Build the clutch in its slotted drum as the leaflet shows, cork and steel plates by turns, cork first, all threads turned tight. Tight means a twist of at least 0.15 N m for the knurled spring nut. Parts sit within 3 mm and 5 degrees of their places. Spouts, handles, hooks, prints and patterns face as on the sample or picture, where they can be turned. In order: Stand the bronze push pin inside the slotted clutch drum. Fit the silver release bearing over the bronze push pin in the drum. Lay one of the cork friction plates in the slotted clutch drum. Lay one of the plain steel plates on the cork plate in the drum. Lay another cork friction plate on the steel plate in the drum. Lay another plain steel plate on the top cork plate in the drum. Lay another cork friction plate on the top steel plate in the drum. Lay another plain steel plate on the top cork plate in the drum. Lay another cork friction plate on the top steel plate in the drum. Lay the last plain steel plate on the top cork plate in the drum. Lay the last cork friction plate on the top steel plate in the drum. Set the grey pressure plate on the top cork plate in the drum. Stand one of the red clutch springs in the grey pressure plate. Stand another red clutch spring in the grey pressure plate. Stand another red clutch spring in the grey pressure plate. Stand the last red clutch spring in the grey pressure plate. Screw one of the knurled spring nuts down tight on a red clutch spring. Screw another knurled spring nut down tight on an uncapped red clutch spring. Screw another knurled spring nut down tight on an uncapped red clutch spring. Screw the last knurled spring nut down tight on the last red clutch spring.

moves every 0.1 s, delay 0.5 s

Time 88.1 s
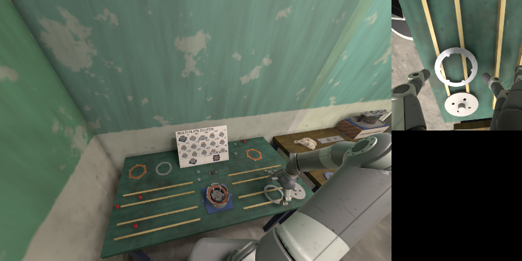C539 R622701356500600501499499600121t500426676i530625657m500570678r470624657e598557296

R500506500t500503499i500501500m500500499r500501500
R500505500t500502499i500501499m500502500r500501499
R499503500t500500499m500514500
Rm500511500r500501499
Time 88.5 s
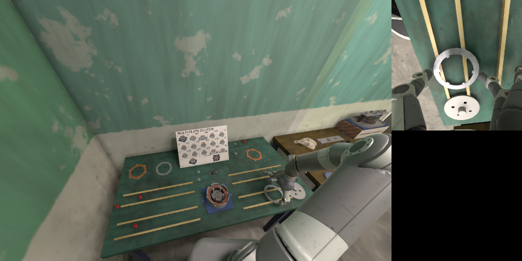C539 R622704356500600501499499600107t500432677i530625657m500562678r470624657e599559297

Rm500511500
Rm500509500
Rm500501500
Rt500508500m500493500
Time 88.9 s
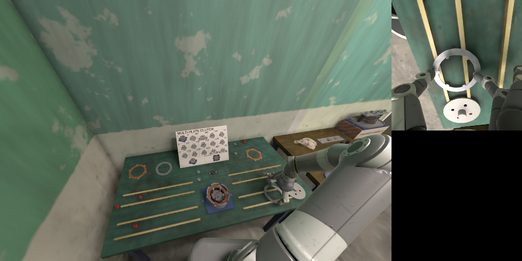C539 R623707356500600502499498600092t500437676i530624657m500553678r470624658e600560299

R500501500t500513500m500487500
Rt500511500m500487500
Rm500499500
Rt500499500
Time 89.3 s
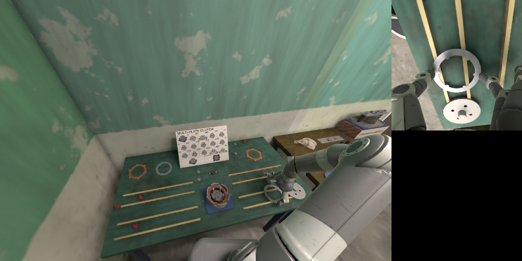C539 R622707356500600502499498600104t500437676i530624657m500564678r470625657e600560299

Rt500496500i500499501m500494500r500499501
Rt500500501i500496504m500487500r500495505
Rt500505500i500493506m500481499r500493506
Rt500507500i500492506r500493506
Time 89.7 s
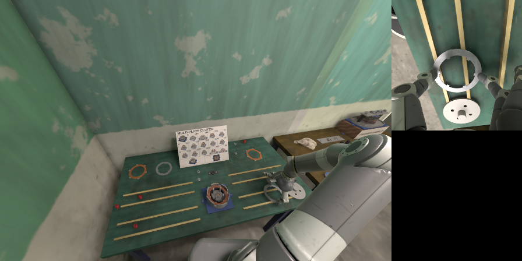C539 R622707356500600501499499600091t500444676i530624657m500559678r470625657e600560299

Ri500492506r500492506
Ri500492506r500492506
Ri500492505r500492506
Ri500492505r500492505
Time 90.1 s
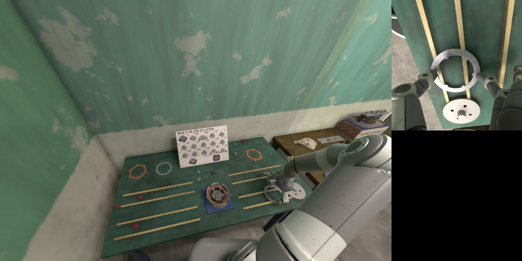C539 R622707357500600501499499600090t500442676i530623659m500556678r470623659e600560299

Ri500492505r500492505
R500500499i500492505r500493504
R500495499i500492505r500493504
R497489499500498500500i500491504r500494503
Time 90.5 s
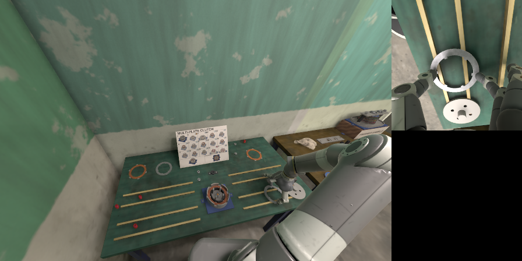C539 R622707356500600501499499600090t500442676i530613666m500555678r470613666e600560299

R490482499500495500500
R481479499500490500500i500495502r500496502
R473482499500485500500r500496502
R468487498500482500500
